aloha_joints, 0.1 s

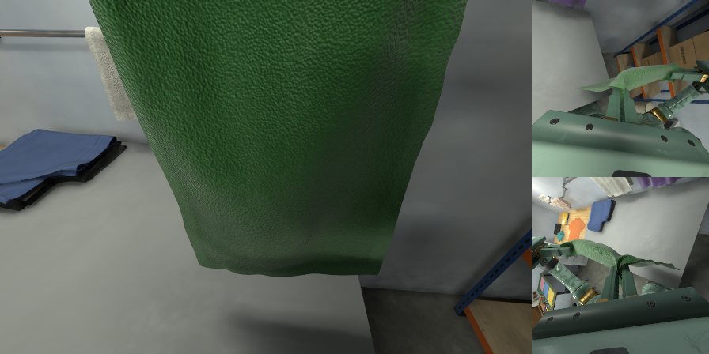R joints 159 44 -82 104 -71 88 29, 376 -75 1308, 33 65 -69, 47 -75 -47, 8. L joints 150 51 -69 104 163 -102 85, 377 131 1308, 33 -64 -69, -47 -75 47, 3. Torso joints 211. Base. Head 5 38. Camera 210 6 1256, 79 7 -62, 9 -100 0
[2.609, 0.892, -1.207, 1.816, 2.848, -1.777, 1.485, 0.03, 2.783, 0.772, -1.431, 1.815, -1.247, 1.537, 0.513, 0.07, 0.211, 0.000, 0.000, 0.000, 0.087, 0.662]

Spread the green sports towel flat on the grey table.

[2.608, 0.894, -1.207, 1.816, 2.848, -1.778, 1.485, 0.00, 2.783, 0.770, -1.432, 1.814, -1.248, 1.537, 0.514, 0.05, 0.211, -0.001, -0.006, 0.000, 0.089, 0.663]
